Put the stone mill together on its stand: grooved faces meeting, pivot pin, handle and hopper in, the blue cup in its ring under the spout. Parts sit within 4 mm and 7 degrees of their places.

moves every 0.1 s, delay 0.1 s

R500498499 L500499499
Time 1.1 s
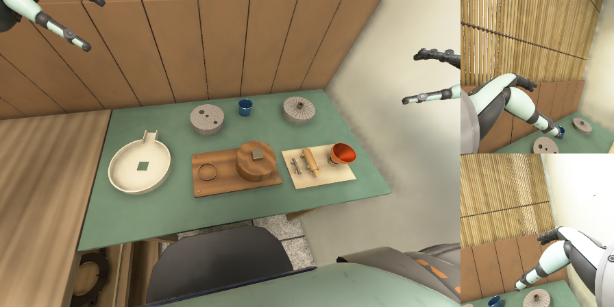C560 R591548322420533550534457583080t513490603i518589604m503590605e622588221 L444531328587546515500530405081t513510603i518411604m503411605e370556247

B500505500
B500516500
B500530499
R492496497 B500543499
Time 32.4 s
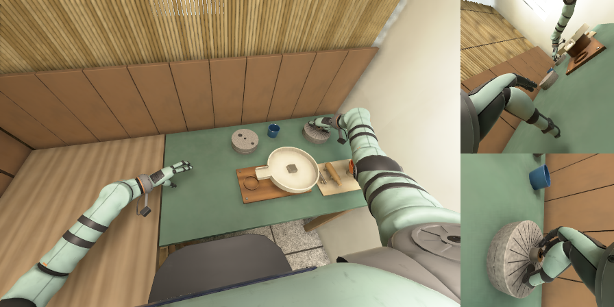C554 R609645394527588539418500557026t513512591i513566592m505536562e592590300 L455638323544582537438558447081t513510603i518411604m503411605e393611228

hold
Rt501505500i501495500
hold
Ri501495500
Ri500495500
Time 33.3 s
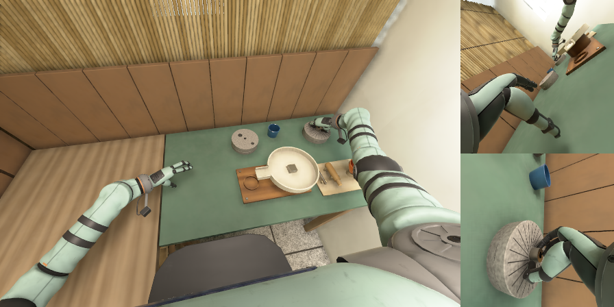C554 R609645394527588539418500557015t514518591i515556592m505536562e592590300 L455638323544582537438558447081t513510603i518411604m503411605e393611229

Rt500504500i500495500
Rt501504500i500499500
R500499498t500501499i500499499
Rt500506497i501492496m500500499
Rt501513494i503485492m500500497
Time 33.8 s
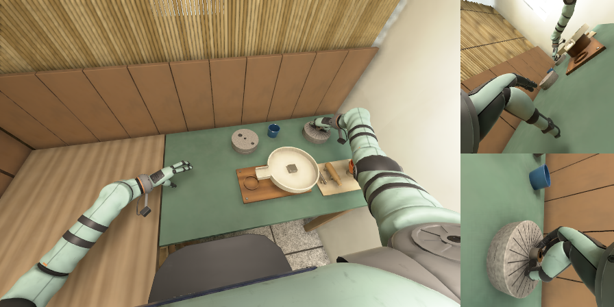C554 R609645394527588539418500557011t514522591i515554592m505536562e592590300 L455638323544582537438558447081t513510603i518411604m503411605e393611229

Rt502518491i504481488
Ri504482489m500500497
Rt502519491i504480488m500500497
hold
Rm500500497
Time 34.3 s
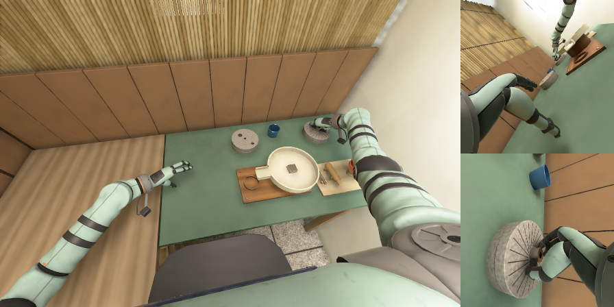C554 R609645394527588539418500557009t514523591i515553592m505537558e592590300 L455638323544582537438558447081t513510603i518411604m503411605e393611229

R500496499
R500490499
R500482499t502519490m500500498
R499472498
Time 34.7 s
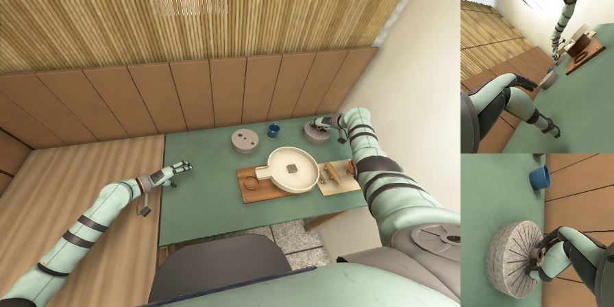C554 R609645393527589538418501557009t515523592i515552593m505537555e592590299 L455638323544582537438558447081t513510603i518411604m503411605e393611228

R495464493501499500500
R488456486500497500500t500520488m500501499
R484454480500495500500
R483456477500494500500
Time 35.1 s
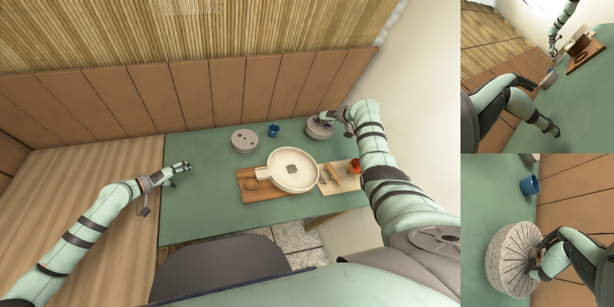C554 R607632390526588539417501555009t516523592i515552593m505537554e596593292 L455638322544582537438558447081t513510603i518411604m503411605e393611227

R482458477500494501500
R481457477500494501500
R481456477500493501500
R481456477500493501500e511493494
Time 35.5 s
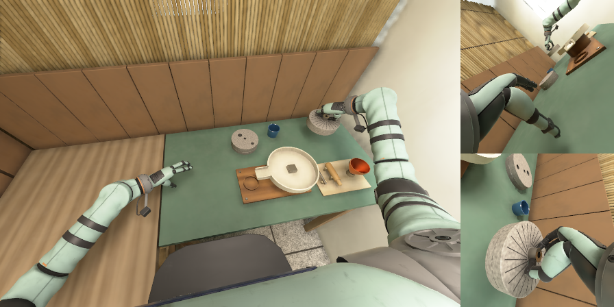C554 R599615381523588541412501548009t516523592i515552593m505538553e603595284 L455638323544582537438558447081t513510603i518411604m503411605e393611228

R481457476500494501500
R481456476500494501500
R481456476499493500500
R481456476499493500500
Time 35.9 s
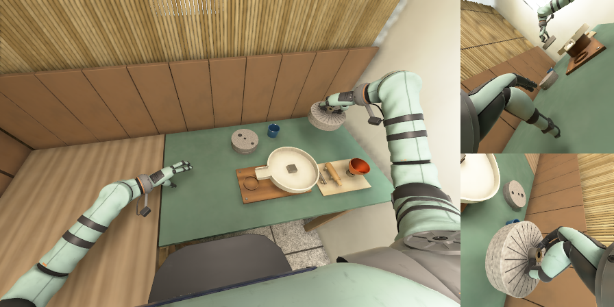C554 R592600372519588543408500540009t516523592i515552593m505538553e609591281 L455638323544582537438558447081t513510603i518411604m503411605e393611228

R484461479500494501500
R487469483500495501500
R491479489
hold
